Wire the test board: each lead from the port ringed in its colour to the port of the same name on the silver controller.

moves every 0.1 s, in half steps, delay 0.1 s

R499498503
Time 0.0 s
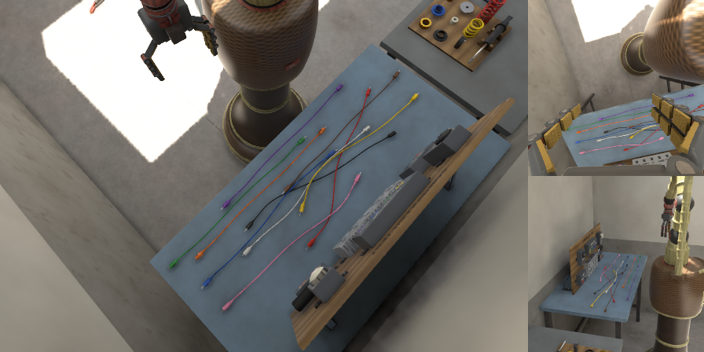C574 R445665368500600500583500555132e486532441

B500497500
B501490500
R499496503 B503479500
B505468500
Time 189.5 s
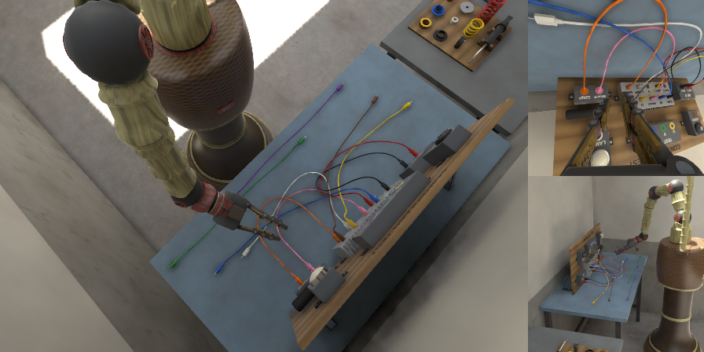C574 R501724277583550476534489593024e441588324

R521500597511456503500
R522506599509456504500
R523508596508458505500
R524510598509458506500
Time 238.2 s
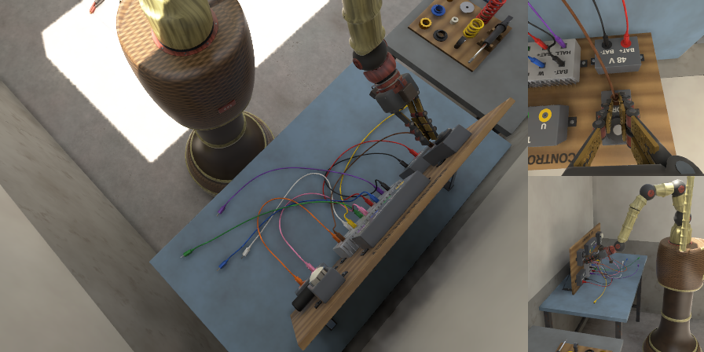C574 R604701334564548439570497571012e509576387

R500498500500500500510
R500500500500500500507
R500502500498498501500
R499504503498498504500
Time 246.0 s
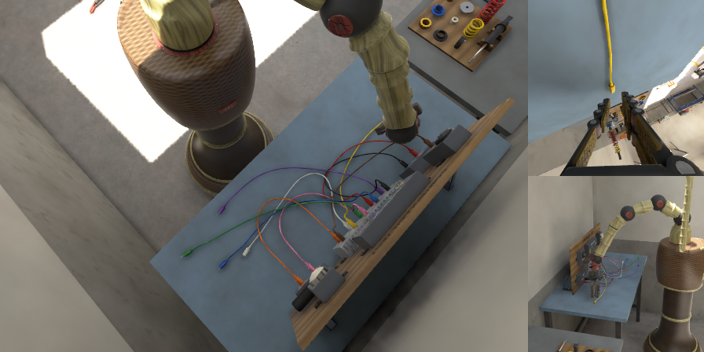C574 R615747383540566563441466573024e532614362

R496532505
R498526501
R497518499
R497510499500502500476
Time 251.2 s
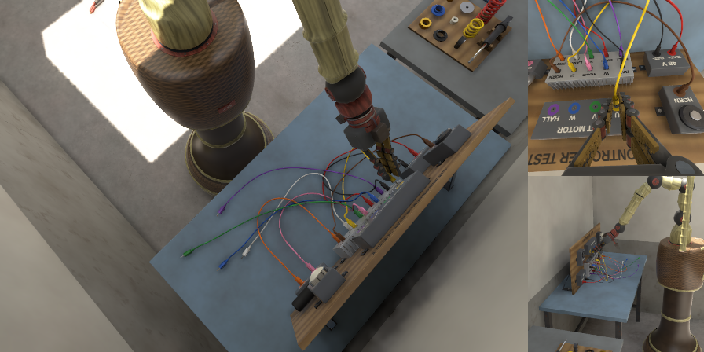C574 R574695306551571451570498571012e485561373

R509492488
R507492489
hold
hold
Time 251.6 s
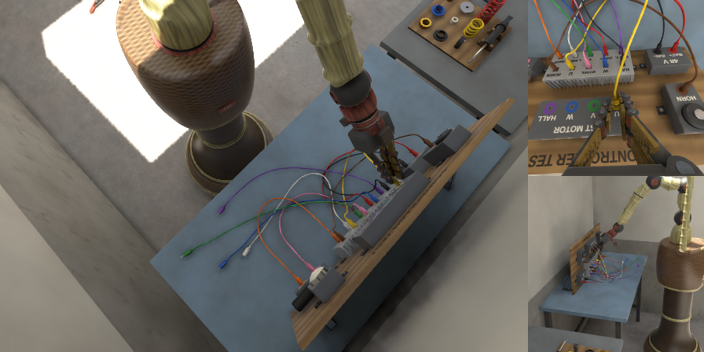C574 R575695305551571452570498571012e486561372

R500496496487502487500
R500496496476502475500
R500494496470502467500
R503492493473502472500
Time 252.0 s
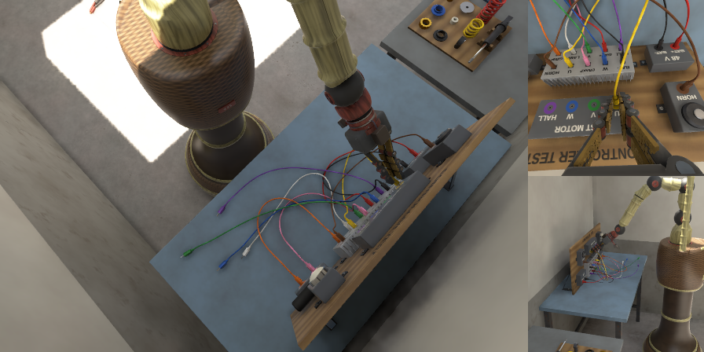C574 R575695305558560445570497571012e484568374

R511488487484502482500
R516484481
R520484479
R516492483
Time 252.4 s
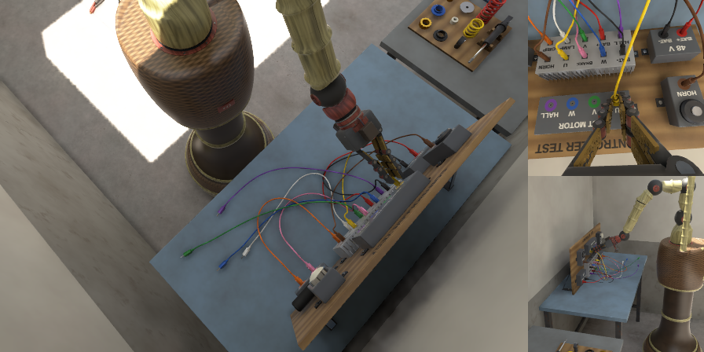C574 R576695305563550440571496571012e485571374

R516494483
R514496485
R511498487
R506498491
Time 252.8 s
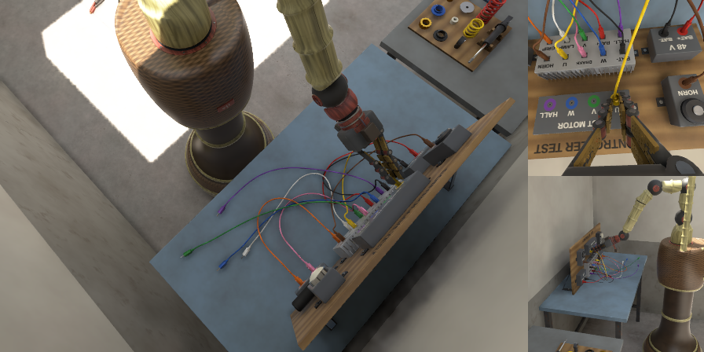C574 R576695305563549440571496571011e485571374

R501500495
R499502498
R497502499
hold
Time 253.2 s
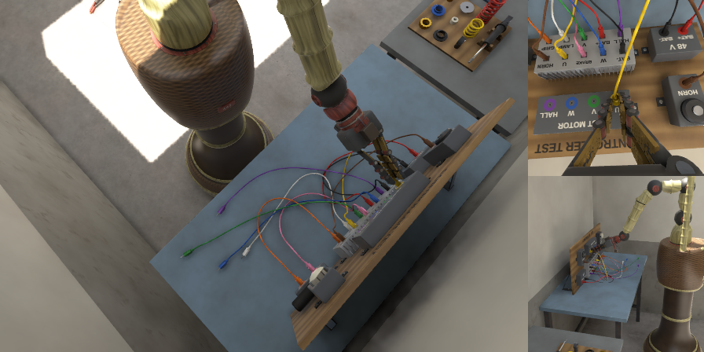C574 R576695305563548439571496571011e485571374

hold
R499500498500500500513
hold
hold
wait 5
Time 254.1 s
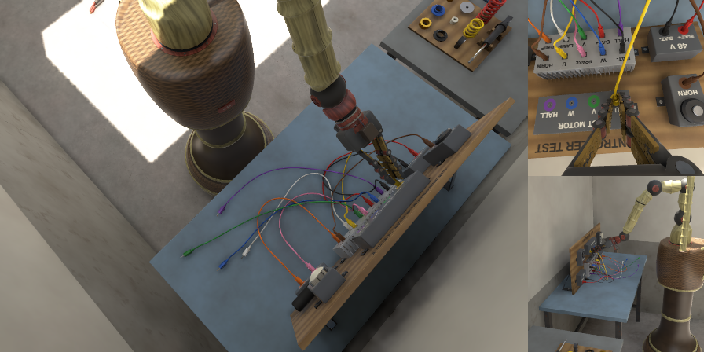C574 R576695305564548439571496571012e485572374

hold
R495496503
R483490515
R465482531
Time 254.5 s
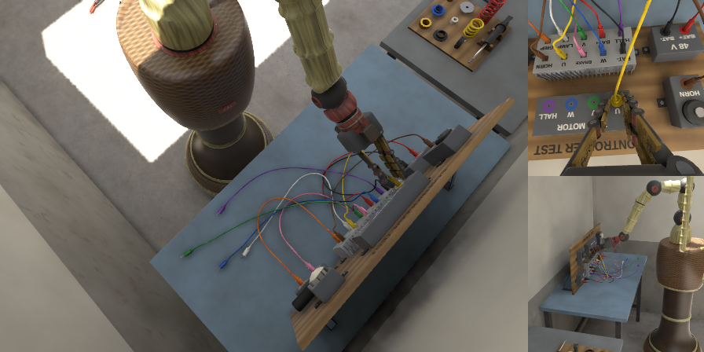C574 R576695304563548439571496571024e485571374

R445470548500502500500
R425460557502508499500
R409452550503518498500
R400450535502530496500
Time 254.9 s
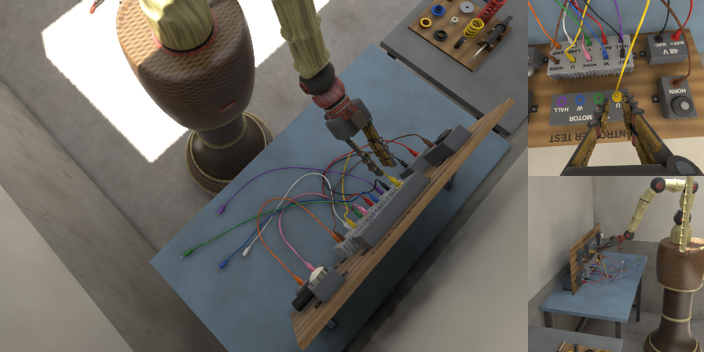C574 R564690314562548438573495568025e476562382

R393462509502536496500
R388488486505538497500
R386514466505540497500
R390530457504540495500e515508479
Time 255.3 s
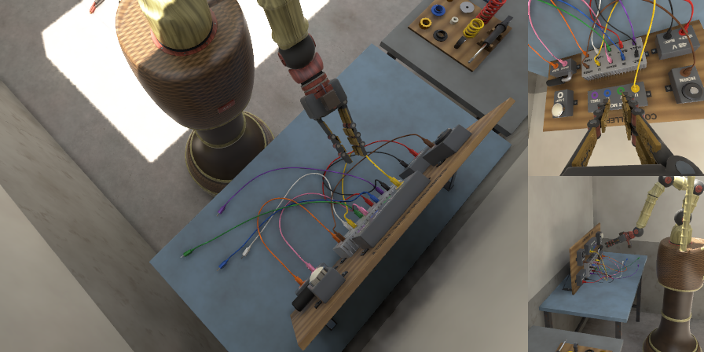C574 R543684315547549427586491550025e470556386

R392540453504540495500
R392544453504540495500
R393546455506540494500
R393542455506540494500
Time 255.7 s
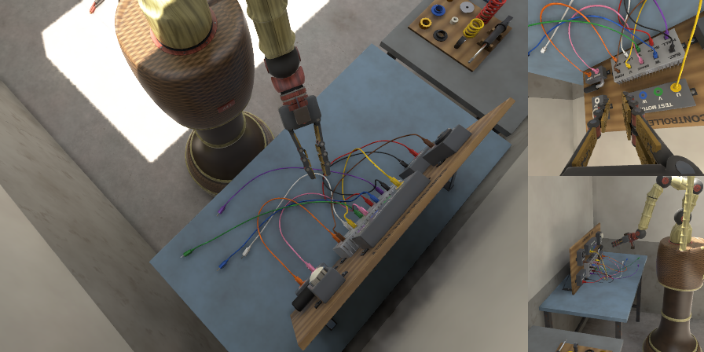C574 R525692306531550419595487528025e472559382

R392542453506540494500
R394544452504540495500
R395544454504538495500
R397544453506538494500
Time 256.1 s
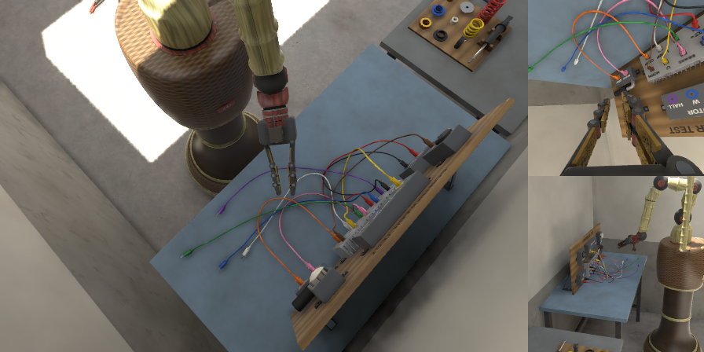C574 R503702296509553415598482499025e473566372

R395544454505538492500
R395542454505538492500
R395542454505538492500
R397542453505538492500
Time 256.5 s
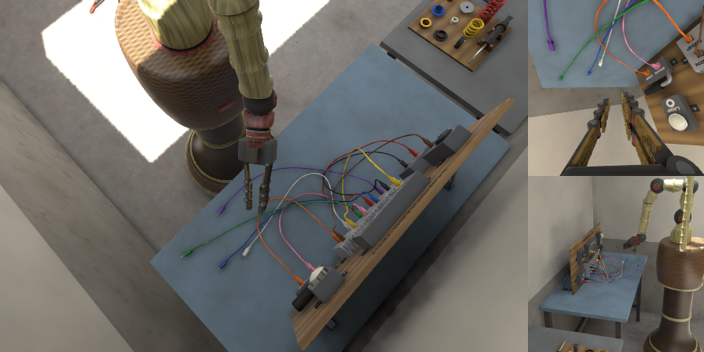C574 R482711286490556418594478474025e470572362

R397544453504538491500
R397542453504536491500
R395542454504536491500
R395542454504536491500
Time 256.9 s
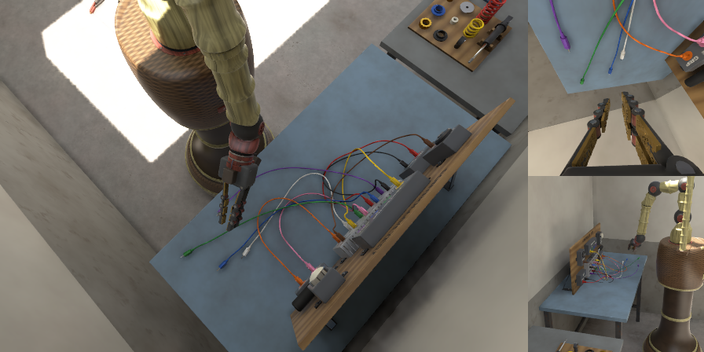C574 R463720276474560424583474451025e465578351

R398546454503536489500
R402550454503536489500
R409560457501534490500
R420570460500534488500
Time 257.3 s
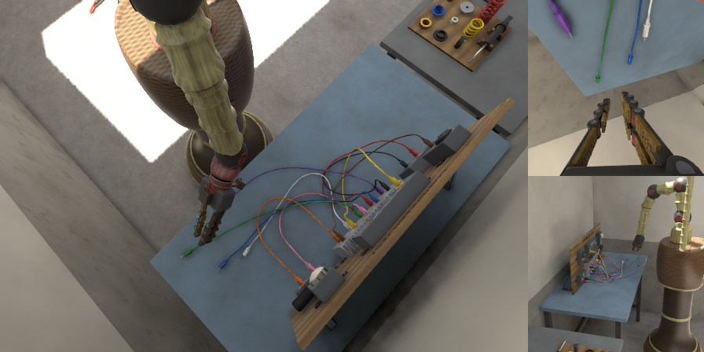C574 R443730266461564433567469432025e458587340

R436578471501530490500
R457574479500522493500
R477554488500512496500
hold
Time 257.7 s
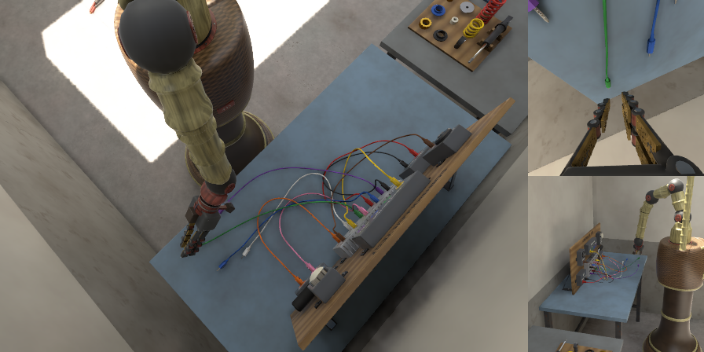C574 R431745260454566441552467421025e455600331

R498502501
hold
R499498503
hold
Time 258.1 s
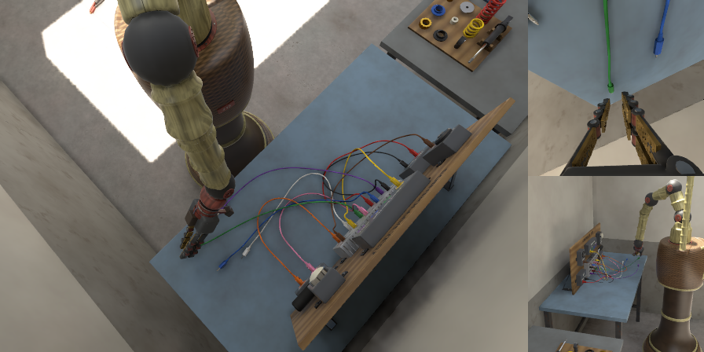C574 R431747260453567442551466421025e455601331

hold
R499496503
R499496505
hold
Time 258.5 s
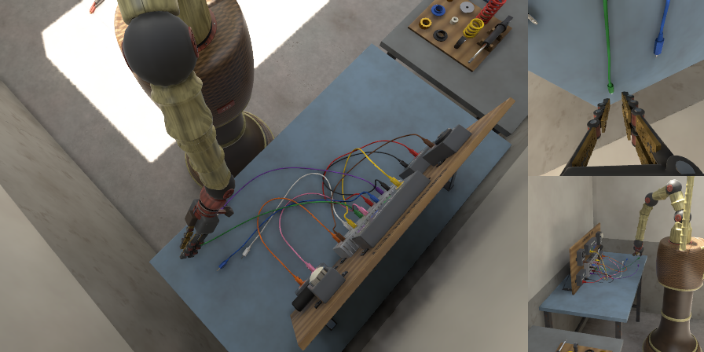C574 R431747260454567442551466421025e455601331

hold
hold
R500512500
R500526500
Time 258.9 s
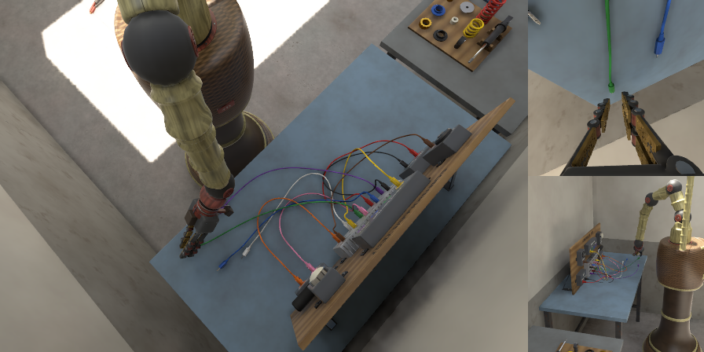C574 R431748260454567442551466421025e455601331

R501532502
R501524502
R499516503
R498512504500500500476
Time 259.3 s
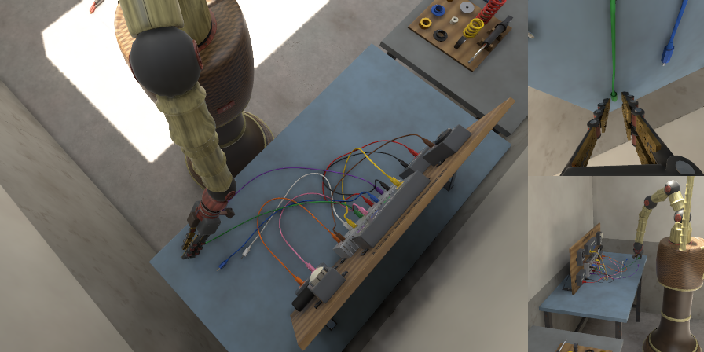C574 R431754260453567442550466421025e455607329

R501508502
R501506502
R501508502
hold
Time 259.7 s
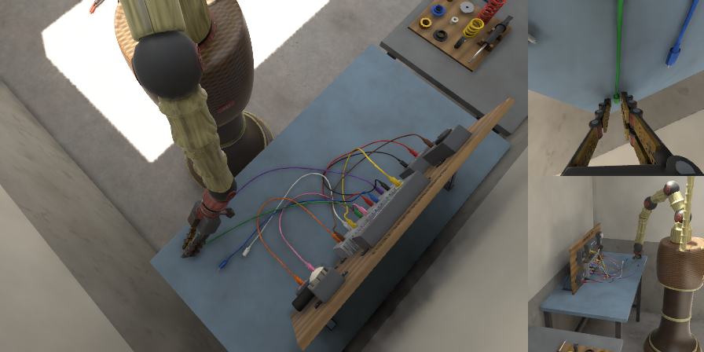C574 R430755260453566442551466421013e456608328

hold
hold
hold
R502500503502498499500
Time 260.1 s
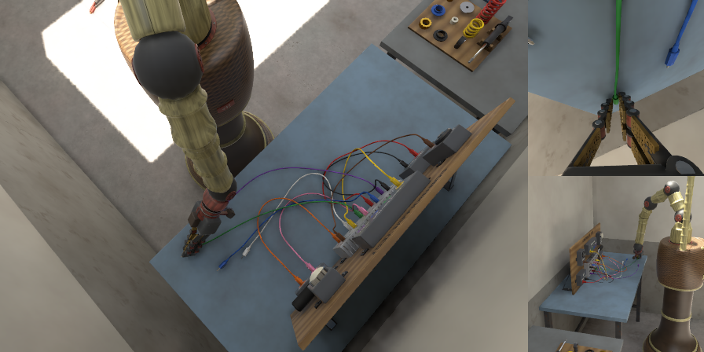C574 R430755260453566441550466421012e456608329

R506478506502494499500
R513452511503488501500
R529422517504478502500
R550408528505468504500
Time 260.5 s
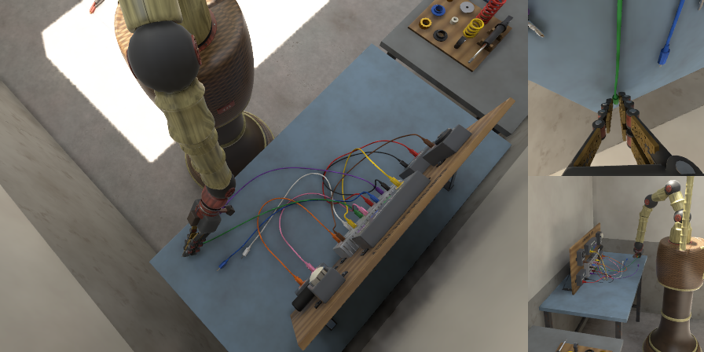C574 R434747261458567439557467425012e455600332

R573414535505462504500
R589428539506460506500
R599442540504458507500
R603446538504458507500
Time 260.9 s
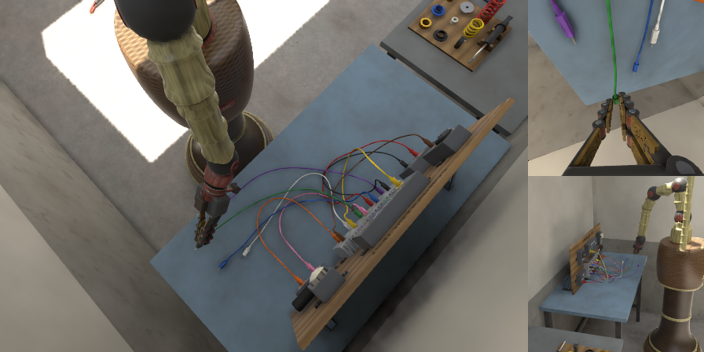C574 R450732269473568432576472442012e459584343

R604448540504458507500
R604448540504458507500
R604448540504456507500
R604448540503456505500
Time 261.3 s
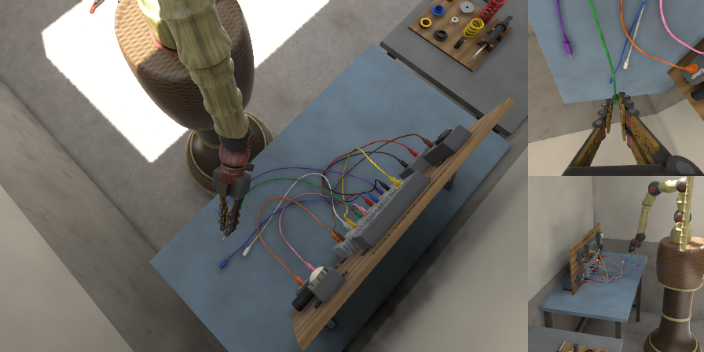C574 R471722277489568428591478466012e464574352

R605448539503456505500
R605448539501458506500
R605448539502458508500
R605448539501458509500
